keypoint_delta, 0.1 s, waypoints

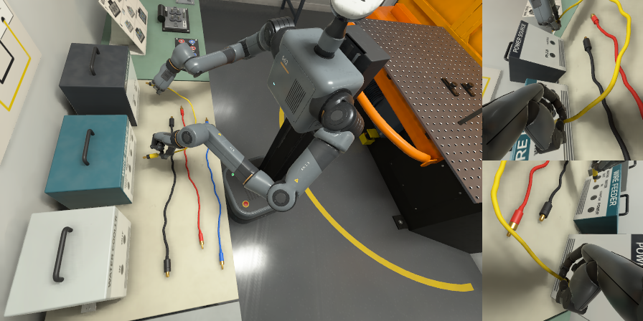R -247 809 829, -48 76 44, -40 25 -88, 0, tips 16 35 107, 24 52 109, 6 45 63, -14 43 56. L -178 803 459, -38 85 -36, 67 -1 -74, 0, tips 12 -36 108, 24 -47 109, 6 -45 63, -14 -43 56. Base. Camera 1719, 16 86 49, 98 -18 0

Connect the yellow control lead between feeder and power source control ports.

R473523500496500495499501494t503515493i499485489m500500501r500500500 L464534503496502507499503509t507484491i499514489m500500500r500500500 B500500500
